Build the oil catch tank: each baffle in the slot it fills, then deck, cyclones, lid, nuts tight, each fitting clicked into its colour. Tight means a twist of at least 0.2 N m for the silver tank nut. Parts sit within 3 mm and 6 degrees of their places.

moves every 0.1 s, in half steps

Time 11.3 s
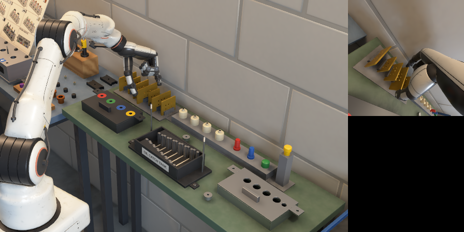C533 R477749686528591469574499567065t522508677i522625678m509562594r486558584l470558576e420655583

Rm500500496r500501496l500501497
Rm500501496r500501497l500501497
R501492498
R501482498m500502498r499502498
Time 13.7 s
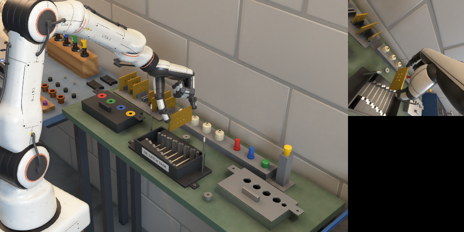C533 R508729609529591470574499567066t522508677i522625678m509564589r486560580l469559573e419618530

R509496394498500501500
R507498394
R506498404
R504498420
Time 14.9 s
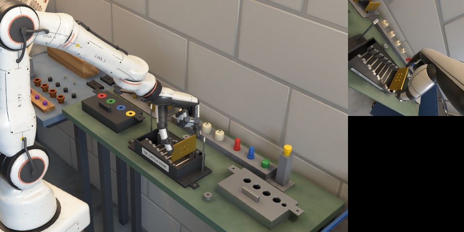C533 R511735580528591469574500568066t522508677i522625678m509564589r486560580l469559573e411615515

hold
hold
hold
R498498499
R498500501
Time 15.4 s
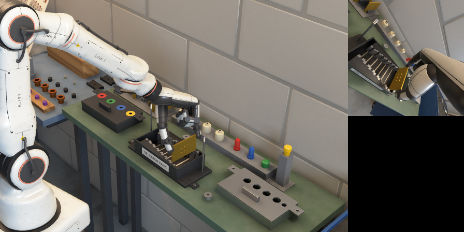C533 R511735580528591469574500568066t522508677i522625678m509564589r486560580l469559573e411615515

hold
hold
hold
R502502499502500501500
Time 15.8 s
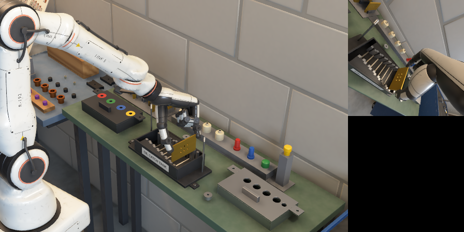C533 R511736580528591469574500567066t522508677i522625678m509564589r486560580l469559573e411615515

R502506499504502501500
R502510501
R500510500
R498506499
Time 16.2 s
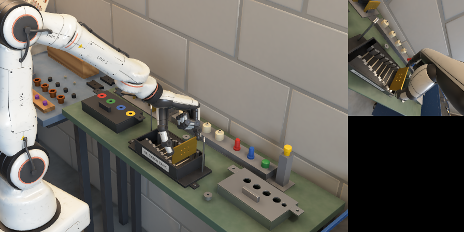C533 R511738581527591470574500567066t522508677i522625678m509564589r486560580l469559573e413615517

hold
hold
R501506498
R499516498502500501500
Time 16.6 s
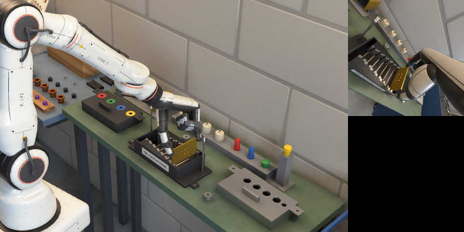C533 R511740580527591470574499567066t522508677i522625678m509564589r486560580l469559573e413615517

R499526498
R499532498502500501500
R499528498
R499520498502500501500t500514500i500486500r500501499
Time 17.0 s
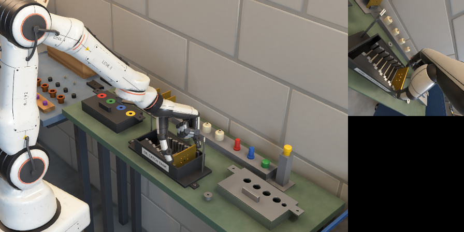C533 R511746580527592471574499567066t522508677i522625678m509564589r486560580l469559573e416616520

R499510498t500504500i500495500
Rt500499500i500501500r500499500
Rt500498500r500499500
Rt500498500i500501500
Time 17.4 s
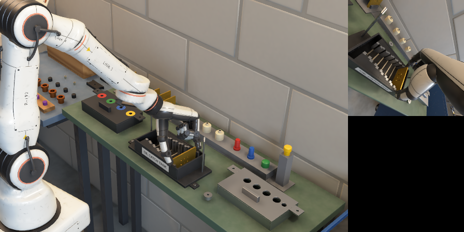C533 R511747580527592472574499567069t522506677i522628678m509564589r486560580l469559572e417616521

R500498500t500498500i500502500
Rt500494500i500505500m500499502r500500502l500499502
Rt500494500i500506500m500499508r500499502
Rm500499508r500498508l501497507
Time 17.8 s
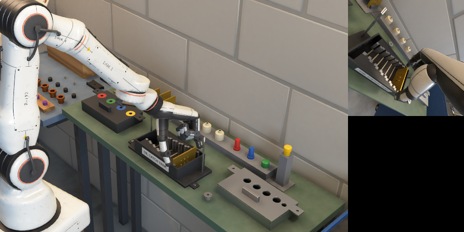C533 R511747580527592472574499567077t522500677i522633678m509563594r486559582l469558574e417616521

Rm500500509r500499506l501499504
Rm500499508r500499504l502497505
Rm500499507r500500503l501498504
Rl501498504
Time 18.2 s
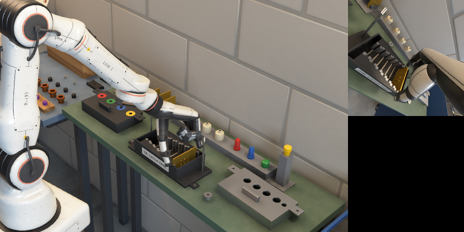C533 R511747580527592472574499567078t522499677i522634678m509562604r486557589l470555581e417616521

Rr500500503
Rr500500503l500501502
Rr500500503
Rl500501502
hold
R499490498
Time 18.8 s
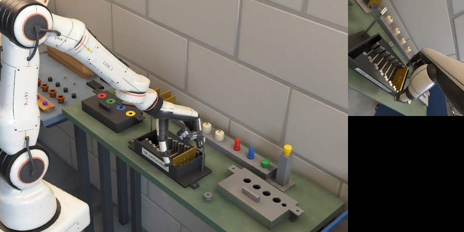C533 R511747580527592472574499567078t522499677i522634678m509562605r486558593l470555585e417616521

R500478500
R501462502
R502456509t500502500i500498500
R499466523l500500499
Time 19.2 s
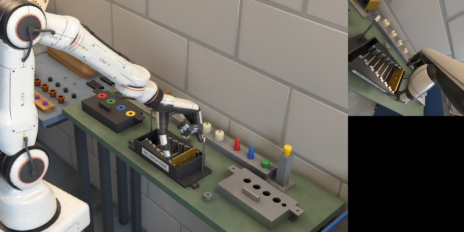C533 R511740581527592472574498567077t522499677i522633678m509562605r486558593l470555585e414615518

R500480542t500508501i500492501m500500498r500500498l500500498
R503492566501500502500t499500500i499500500m500500501r500500501l501500500
R507498581t500506500i500494500m500500499r500500499l501500499
R505500594t500499499i500501499m500500501r500500501l500500501
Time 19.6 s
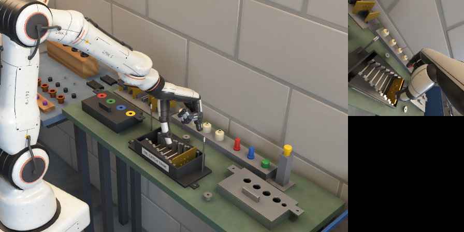C533 R512738595526593472575499567071t521504677i521629679m509562605r486557593l470555584e418617524

R503498599t500504500i500496500m500500499r500500499l500500499
R501498601502498501500t500497500i500503500m500500501r500500501l500500501
R497498599504498501500
R491498598
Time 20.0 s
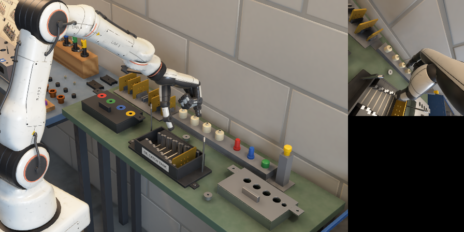C533 R512738617524593472574500567071t521504677i521629678m509562605r486557593l470555585e424621537

R485496598
R477496597504500499500
R471498596504500501500
R466498592
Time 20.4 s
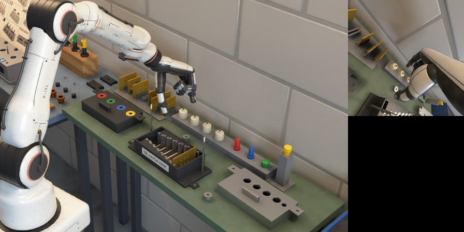C533 R506738639524593473575500566072t522503677i521630678m509562605r486557594l470555585e427627550

R462498591
R456498589504500499500
R455498585504500501500
R460496578
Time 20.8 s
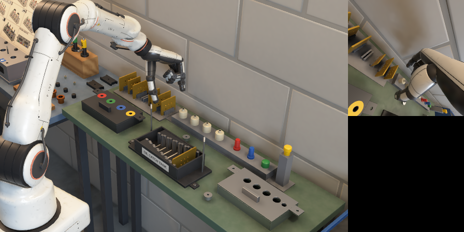C533 R498738656523594474575500566072t522503677i521630678m509562605r486557594l470555585e426634561

R465498567
R473506548
R484514531
R494520513504498501500
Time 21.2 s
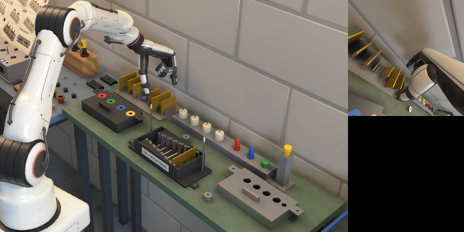C533 R491739670523594474575500566072t522503677i521630678m509562605r486557594l470555585e425640569

R499520502
R501512498
R501504498
hold
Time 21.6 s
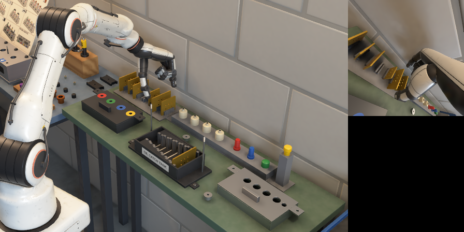C533 R491743671522594475574500567072t522503677i521630678m509562605r486557594l470555585e425641570

hold
hold
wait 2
R502498494
hold
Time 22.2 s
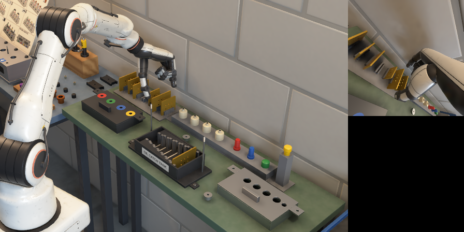C533 R491743671523594476574500567072t522503677i521630678m509562605r486557594l470555585e425641570

hold
hold
R501504498
R499510498
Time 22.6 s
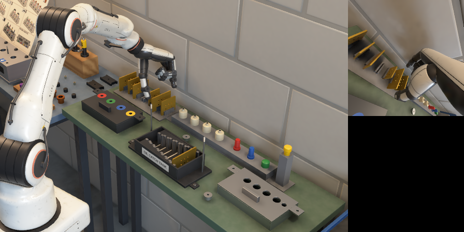C533 R491743671522594476574500567072t522503677i521630678m509562605r486557594l470555585e425641570

R499518498
R499522498498500499500
R501520498
R501514498
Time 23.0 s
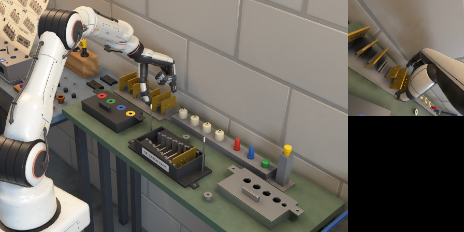C533 R491748671523594475574500567072t522503677i521630678m509562605r486557594l470555585e426643571

hold
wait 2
Rt500501500i500499500
Rt500507500i500493500
R501500498t500511500i500489500
